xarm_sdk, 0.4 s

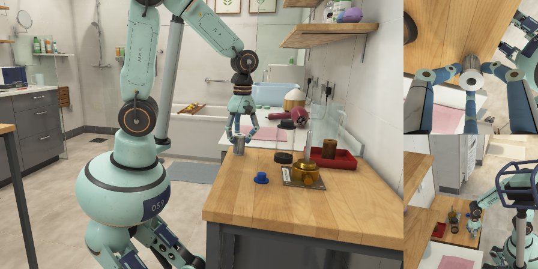R 252 171 58, 0 0 -100, -100 -9 0, 38, tips 0 -26 147, 24 14 147, -23 13 147. Base. Camera 564 -656 319, -47 84 -28, 87 49 2
arm.set_servo_cartesian([252.0, 170.8, 58.0, 179.9, 0.3, -85.1])
arm.set_gripper_position(226)
arm.move_thumb(0.0, -25.8, 147.0)
arm.move_index(23.9, 14.2, 147.2)
arm.move_middle(-23.4, 13.3, 147.1)
base.move(0.0, 0.0, 0.0)

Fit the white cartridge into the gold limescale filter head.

arm.set_gripper_position(109)
arm.move_thumb(0.0, -2.7, 135.6)
arm.move_index(-4.6, -2.8, 129.8)
arm.move_middle(5.3, -3.0, 129.8)
base.move(-0.1, 0.0, 0.0)
